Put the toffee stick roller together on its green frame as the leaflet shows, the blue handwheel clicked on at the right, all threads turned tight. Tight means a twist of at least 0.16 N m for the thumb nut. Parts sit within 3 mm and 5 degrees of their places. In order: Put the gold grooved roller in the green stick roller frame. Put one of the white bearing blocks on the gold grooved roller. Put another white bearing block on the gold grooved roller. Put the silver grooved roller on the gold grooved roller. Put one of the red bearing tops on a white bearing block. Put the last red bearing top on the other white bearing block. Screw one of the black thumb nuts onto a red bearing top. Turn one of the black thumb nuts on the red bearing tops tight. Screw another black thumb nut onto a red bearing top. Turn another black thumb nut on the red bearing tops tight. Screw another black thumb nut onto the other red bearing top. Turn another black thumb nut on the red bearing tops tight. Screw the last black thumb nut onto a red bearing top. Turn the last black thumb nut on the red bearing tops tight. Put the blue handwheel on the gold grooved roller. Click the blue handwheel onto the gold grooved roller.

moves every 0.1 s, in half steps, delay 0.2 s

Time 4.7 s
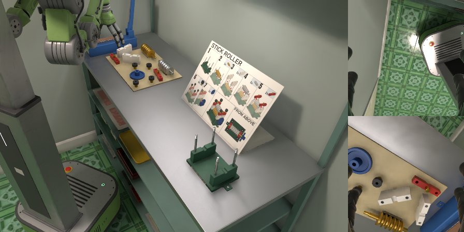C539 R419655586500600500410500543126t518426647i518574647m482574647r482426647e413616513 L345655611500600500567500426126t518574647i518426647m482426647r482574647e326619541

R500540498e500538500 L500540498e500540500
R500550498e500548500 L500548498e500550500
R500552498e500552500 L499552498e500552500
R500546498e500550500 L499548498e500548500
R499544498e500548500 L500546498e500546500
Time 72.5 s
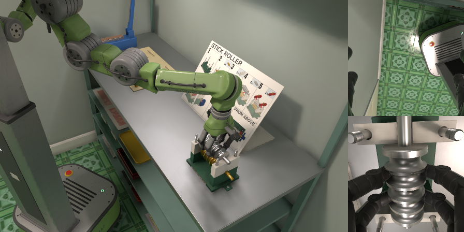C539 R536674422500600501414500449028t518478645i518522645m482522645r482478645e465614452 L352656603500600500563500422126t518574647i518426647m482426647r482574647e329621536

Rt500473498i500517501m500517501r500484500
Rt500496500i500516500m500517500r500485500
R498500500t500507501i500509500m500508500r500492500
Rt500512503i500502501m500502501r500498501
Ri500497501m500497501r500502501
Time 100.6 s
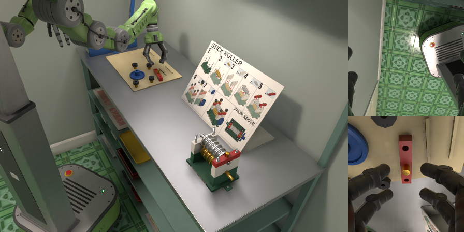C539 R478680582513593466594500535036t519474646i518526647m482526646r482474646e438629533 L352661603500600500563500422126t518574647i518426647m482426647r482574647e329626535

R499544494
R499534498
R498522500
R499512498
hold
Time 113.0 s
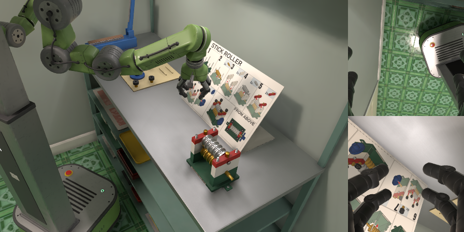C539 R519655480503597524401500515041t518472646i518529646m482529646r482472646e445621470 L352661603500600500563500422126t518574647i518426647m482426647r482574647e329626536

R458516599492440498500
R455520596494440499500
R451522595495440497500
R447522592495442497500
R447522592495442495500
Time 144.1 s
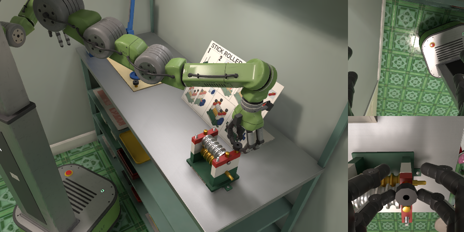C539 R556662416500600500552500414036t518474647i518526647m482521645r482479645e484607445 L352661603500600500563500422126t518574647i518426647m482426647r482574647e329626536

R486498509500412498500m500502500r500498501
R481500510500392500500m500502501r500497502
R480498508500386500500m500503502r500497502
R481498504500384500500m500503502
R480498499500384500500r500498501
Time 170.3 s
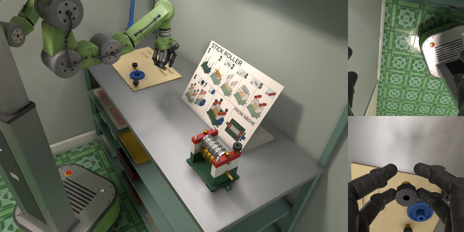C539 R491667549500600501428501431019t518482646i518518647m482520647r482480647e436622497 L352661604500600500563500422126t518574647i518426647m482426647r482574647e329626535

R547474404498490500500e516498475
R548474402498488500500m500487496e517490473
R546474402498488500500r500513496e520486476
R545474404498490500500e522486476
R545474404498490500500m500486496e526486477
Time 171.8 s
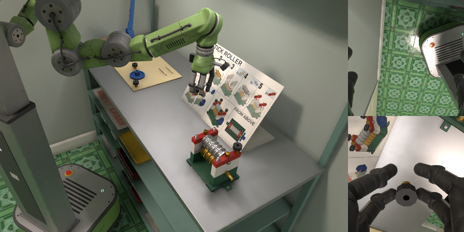C539 R527649471499600499451499413019t518482646i518518647m482520647r482480647e454610473 L352661603500600500563500422126t518574647i518426647m482426647r482574647e329626535

R517496393499490498500m500483494r500517494
R517496395499490498500
R517496395499490498500
R517498395498490500500m500483493
R515500393498490500500m500482493r500518493
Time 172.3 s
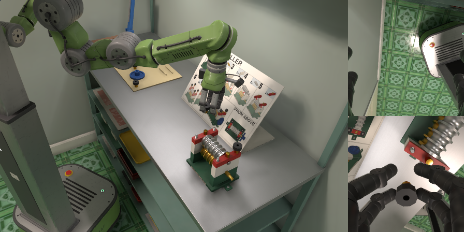C539 R533648442499600500459500409019t518482646i518518647m482520647r482480647e461605461 L352661603500600500563500422126t518574647i518426647m482426647r482574647e329626535

R515500393499490498500
R514502396499490498500
R514508405499492498500m500482493r500519493
R511518429499494498500e522510460 Le500498500
R506524456499496498500
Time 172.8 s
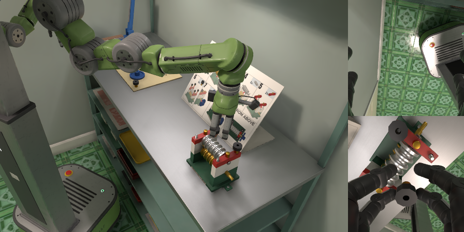C539 R537649414499600500468499405019t518482646i518518647m482519647r482480647e470599447 L352661603500600500563500422126t518574647i518426647m482426647r482574647e329626536

R503518480m500481493r500519492
Rr500520492
R498498501499500498500
hold
Rm500480492r500520492
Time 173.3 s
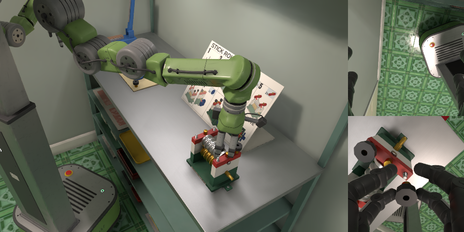C539 R539653402499600499470499404019t518482646i518518647m482519647r482480647e473600440 L352661603500600500563500422126t518574647i518426647m482426647r482574647e329626535

R498502500
R498514500r500521492
R500526500502500499500r500521491
R500528500
R498524500m500479492
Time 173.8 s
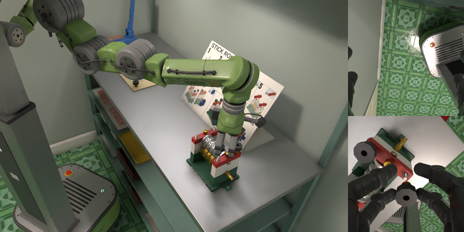C539 R540655402500600499471499404019t518482646i518518647m482519647r482480647e473602440 L352661603500600500563500422126t518574647i518426647m482426647r482574647e329626535

R496520501r500521491
R496516499r500522491
R496508499m500479491
Rm500478491
R498500500
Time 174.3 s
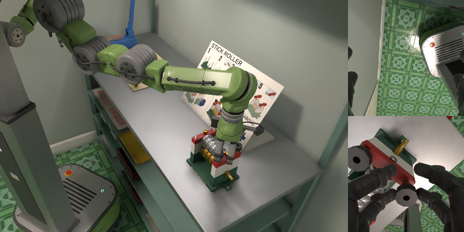C539 R540661403500600500471500404019t518482646i518518647m482519647r482481647e472605440 L352661603500600500563500422126t518574647i518426647m482426647r482574647e329626535

Rr500523491
R499500498500506500500
R494500492500546500500m500478491 L498500500
R491500488500592500500
R487500485500614500500
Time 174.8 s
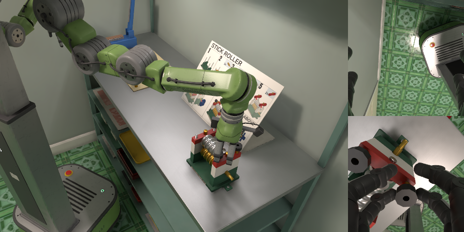C539 R540662402500600500465500406019t518482646i518518647m482519647r482481647e473606440 L352661603500600500563500422126t518574647i518426647m482426647r482574647e329626535

R482500488500620500500m500477491r500524491
R481500491500620500500r500524490
R481500495500620500500
R480498499500620500500m500477490
R479498503500622500500m500476490r500524490
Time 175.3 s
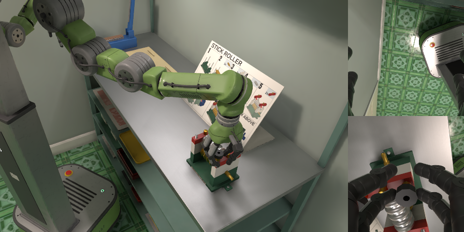C539 R536662400500600500401500485019t518482646i518518647m482519647r482481647e471611439 L352661603500600500563500422126t518574647i518426647m482426647r482574647e329626535

R482498508500622500500 L498500500
R483498510500620500500r500525490
R487498513500620500500
R490498516502620500500m500475490
R496498518502620500500
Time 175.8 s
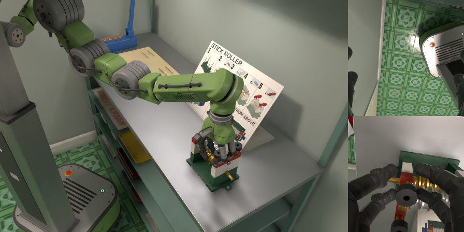C539 R532662401501600500443501582019t518482646i518518647m482520647r482481647e468619440 L352661603500600500563500422126t518574647i518426647m482426647r482574647e329626535

R500498518502622500500m500475489r500525489
R502498517500620500500
R507498516500620500500m500474489
R511498513502622500500r500525489
R514498510502622500500
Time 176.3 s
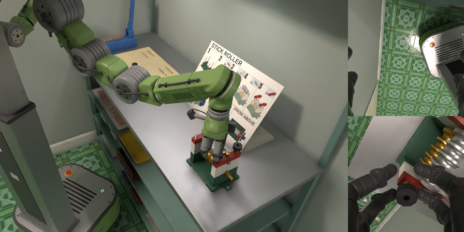C539 R531662406500600500549500587019t518482646i518518647m482520647r482481647e468624442 L352662603500600500563500422126t518574647i518426647m482426647r482574647e329626535

R515498506500620500500
R516498502500620500500m500473489r500526489
R517498498500620500500m500473488
R516496493500620500500
R515496489500620498500r500526488
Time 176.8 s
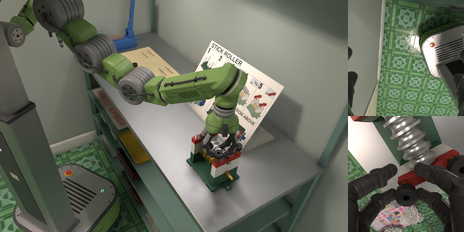C539 R536662409500600500600500493019t518482646i518518647m482519647r482481647e471626442 L352662603500600500563500422126t518574647i518426647m482426647r482574647e329626535

R511498486500616498500
R505496489500576498500r500527488
R499496496498530500500
Rm500473488
Rr500528488
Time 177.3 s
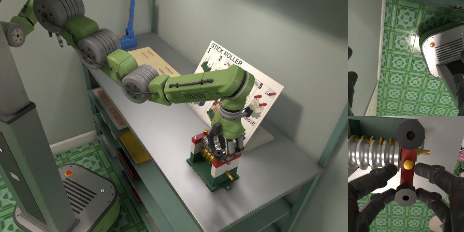C539 R539662407500600501557501418019t518482646i518518647m482519647r482480647e474623441 L352662603500600500563500422126t518574647i518426647m482426647r482574647e329626535

Rr500528487
hold
Rt500490500i500510500m500513500r500490500
Rm500512500r500487500
Rm500511499
R498498500m500508500r500491500
Rm500501500r500499500
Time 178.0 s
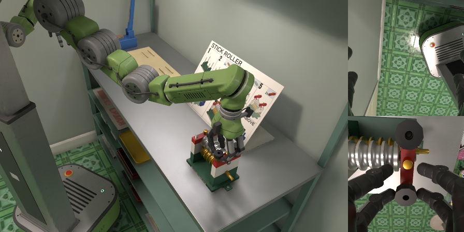C539 R539662406500600500556500417033t518475646i518524647m482524647r482476647e474623441 L352662603500600500563500422126t518574647i518426647m482426647r482574647e329626535

Rm500498501r500503500
Rm500497500r500504500
hold
Rr500502500
hold
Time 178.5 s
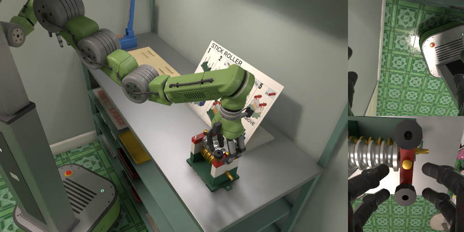C539 R539662406500600500556500417039t518472646i518528647m482529647r482470647e474623441 L352661603500600500563500422126t518574647i518426647m482426647r482574647e329626535

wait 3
R494498501
hold
hold
R496498501
hold
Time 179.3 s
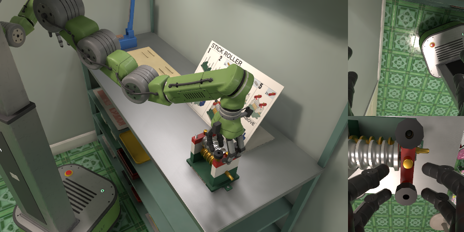C539 R539662406500600500557500418039t518472646i518528647m482528646r482472647e474623441 L352661603500600500563500422126t518574647i518426647m482426647r482574647e329626535

R496498501500496500500
R493498504500458500500
R488498509500414500500
R484496508500392500500
R480498506502388500500
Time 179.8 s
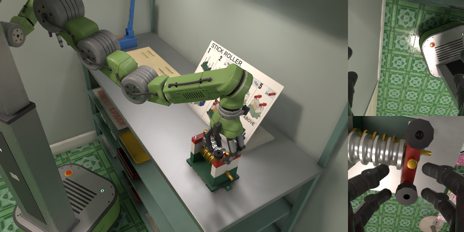C539 R538662407500600500573500431039t518472646i518528647m482528646r482472647e474624441 L352661603500600500563500422126t518574647i518426647m482426647r482574647e329626535

R481498502502388500500
R480498499500386500500
R481498495500386500500
R481498493500388500500
R484498490500388500500
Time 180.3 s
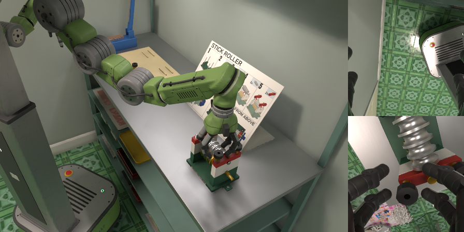C539 R534662408500600500596500528039t518472646i518528647m482528646r482472647e470626442 L352661603500600500563500422126t518574647i518426647m482426647r482574647e329626535

R486498489500386500500
R489498485500386500500
R492498482500388500500
R496498483498388500500
R500498484498388500500
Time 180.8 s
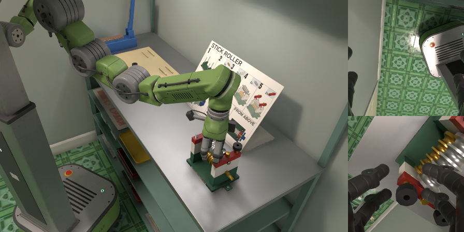C539 R531662405500600500523499597039t518472646i518528647m482528646r482472647e468624442 L352662603500600500563500422126t518574647i518426647m482426647r482574647e329626535

R504498484498388500500
R508498485500388500500
R509498488500388500500
R511498490500388498500
R512496493499388498500
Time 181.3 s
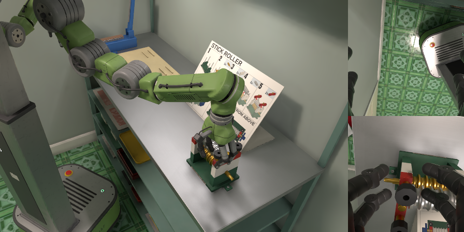C539 R532662401499600500427499569039t518472646i518528647m482528646r482472647e468618440 L352661603500600500563500422126t518574647i518426647m482426647r482574647e329626535

R513496497499388498500
R514498501500388500500
R516498504500386500500
R513498507500386498500
R510498511500394498500
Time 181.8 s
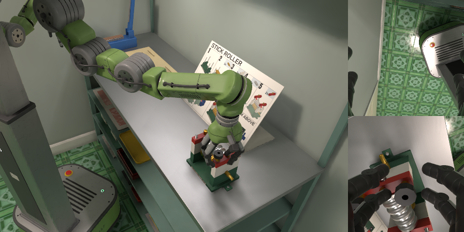C539 R536662400499600500404499471039t518472646i518528647m482528646r482472647e471611439 L352661603500600500563500422126t518574647i518426647m482426647r482574647e329626535

R504498507500430498500
hold
R498498500500496500500
Re497480503
Re498484501
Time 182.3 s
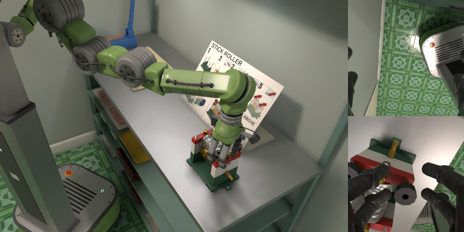C539 R539662401500600500440500420039t518472646i518528647m482528646r482472647e472607439 L352662603500600500563500422126t518574647i518426647m482426647r482574647e329626535

hold
hold
Rt500501500i500497500m500498500r500503500
Rt500507500i500494500m500493500r500506500
Rt500509500m500490500
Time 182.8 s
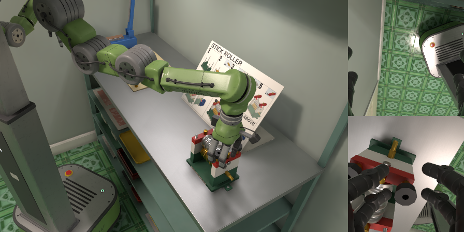C539 R539662401500600500440500420039t518472646i518528647m482528646r482472647e472605439 L352661603500600500563500422126t518574647i518426647m482426647r482574647e329626535

R498500500500502500500t500504500i500494500m500495500r500506500
Rt500504500i500495500m500495500r500505500
R496498499500508498500t500506498i500489496m500490497r500512496
R491498496499548498500t500515494i500478490m500478491r500524490
R485500492500592500500t500520490i500471484m500469484r500533483
